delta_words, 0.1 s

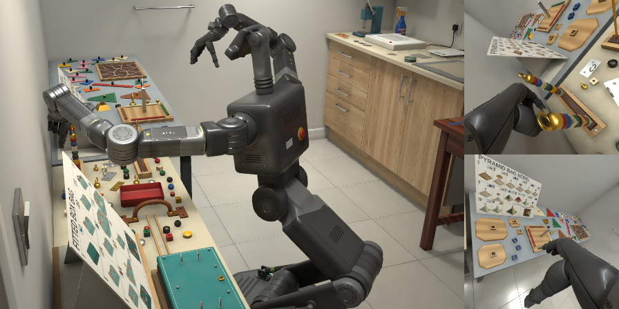R -108 505 2062, 0 100 0, -87 0 49, 96, tips 15 -12 123, 21 106 124, 4 106 125, -13 107 122, -28 104 102. L -588 693 1645, -18 98 -8, 17 -5 -99, 6, tips 15 -32 124, 16 -61 126, 7 -44 66, -10 -41 59, -22 -41 53. Base. Camera 826, 0 41 91, 100 -1 0

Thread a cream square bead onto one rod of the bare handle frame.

R right 0 tipaway 0 L right 13 up 38 away 9 ccw 1 close 6t501494499i500505498m500500500r500500500l500501500
